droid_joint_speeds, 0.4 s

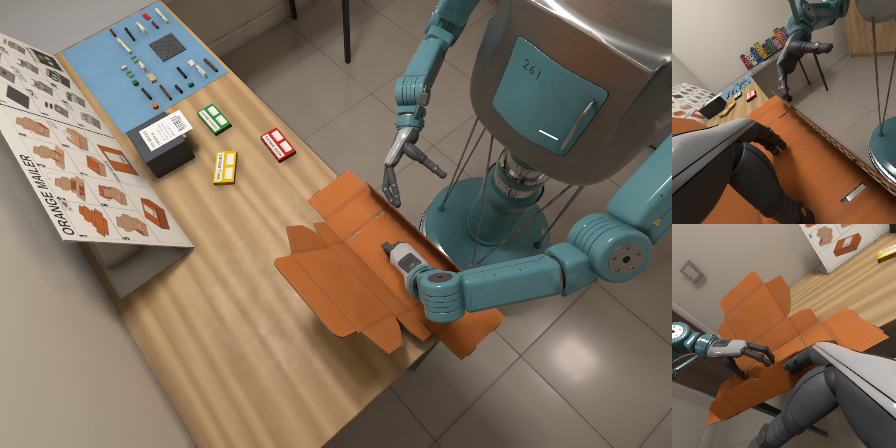R joints -10 25 -18 127 36 -40 76, 384 -68 75, 14 95 -29, 90 -24 -36, 96, tips 15 -12 123, 21 103 125, 5 106 126. L joints 59 10 -48 53 80 -80 -64, 511 45 17, -18 -3 -98, 4 100 -3, 85, tips 13 5 123, 21 -95 126, 4 -95 124. Torso joints 303. Base. Camera 801 225 892, -24 -38 -89, -77 63 -6

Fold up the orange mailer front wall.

[-0.50, 0.52, 0.18, 0.02, 0.34, 0.67, -0.18, 0.00, 0.000, 0.000, 0.000, 0.000, 0.000, 0.000, -0.002, -0.006, 0.000, 0.00, -0.01, 0.00, -0.02, 0.00, 0.00, -0.01, 0.15, 0.000, 0.000, 0.000, 0.000, 0.000, 0.000, 0.000, 0.000, 0.000, 0.000, 0.000, 0.000, 0.000]
